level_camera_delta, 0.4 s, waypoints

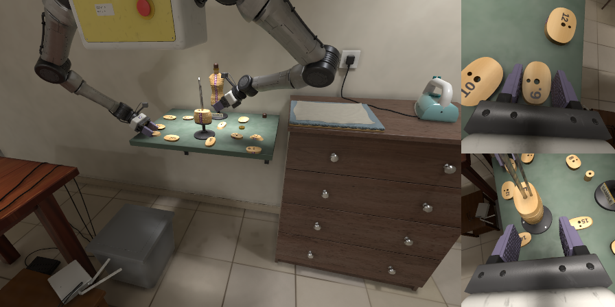R -60 356 1046, -76 57 32, 39 0 92, 62. L -421 498 1080, 80 58 -16, -19 0 -98, 47. Base. Camera 1340, -1 51 86, 100 3 0

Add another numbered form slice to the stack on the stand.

R500500500500500500500 L506458494500500500497 B500500500
